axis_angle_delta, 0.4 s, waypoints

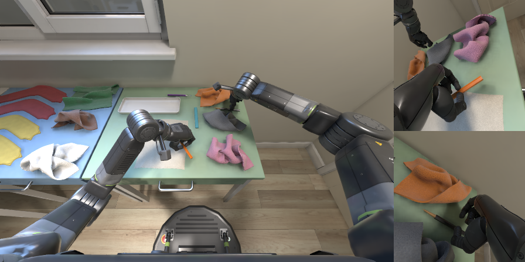R 640 -173 792, 0 0 -100, 99 -16 0, 10, tips 17 29 106, 18 65 108, 6 44 74, -10 40 66, -22 39 59. L 403 53 791, 0 1 -100, -51 86 1, 0, tips 18 -36 106, 19 -56 108, 6 -44 64, -10 -42 57, -22 -42 52. Base. Head 0 48. Camera 129 0 1291, 58 0 -82, 0 -100 0

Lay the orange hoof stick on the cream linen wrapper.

right position: 0.0 0.0 -1.5; thumb: 0.0 0.0 0.1; index: 0.0 0.0 0.0; middle: 0.0 0.0 0.1; ring: 0.0 0.0 0.0; little: 0.0 0.0 0.0
left position: -1.1 4.0 -0.2; rotation: 0.00 -0.01 1.00 26.7; gripper: 0.0; thumb: 0.0 -0.3 -0.1; index: 0.1 0.4 -0.2; middle: 0.0 0.0 0.1; ring: 0.0 0.0 0.0; little: 0.0 0.0 0.0
base: 0.0 0.0 0.0
head: 0.1 0.0
